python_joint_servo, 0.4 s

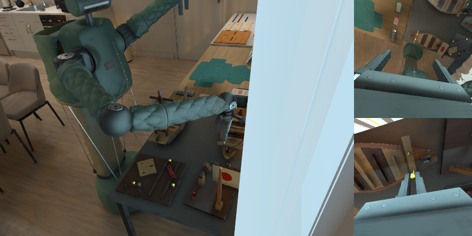R joints 89 35 -101 92 -92 78 -124, 841 -133 109, 0 -1 -100, 3 -100 1, 14. L joints 130 52 -87 120 -51 106 -98, 523 198 622, 0 0 -100, 14 -99 0, 110. Torso joints 696. Camera 1042 -1044 907, -36 73 -58, 92 39 -8
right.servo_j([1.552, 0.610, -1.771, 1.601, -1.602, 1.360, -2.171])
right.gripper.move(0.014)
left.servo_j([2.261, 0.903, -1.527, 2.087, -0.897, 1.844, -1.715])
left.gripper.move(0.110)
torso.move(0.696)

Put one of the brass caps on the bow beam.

right.servo_j([1.552, 0.613, -1.771, 1.603, -1.603, 1.359, -2.172])
right.gripper.move(0.000)
